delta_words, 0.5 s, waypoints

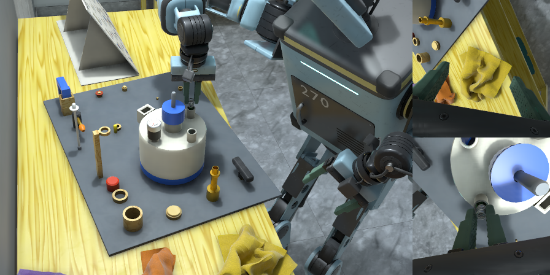R 12 885 1142, 0 100 0, -99 0 -11, 15. L 314 878 811, -46 85 26, 74 52 -42, 90. Base. Camera 1911, 4 67 74, 100 -6 0

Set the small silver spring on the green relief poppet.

R down 12 tipaway 0 close 5 L near 1 B500500500
